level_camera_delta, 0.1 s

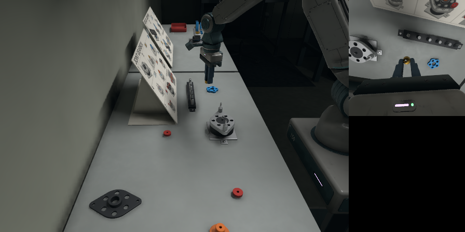R 136 437 942, -1 100 -1, -28 0 96, 18. Camera 563, -1 55 84, 100 1 0

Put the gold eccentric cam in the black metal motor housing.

R511500442500454500482
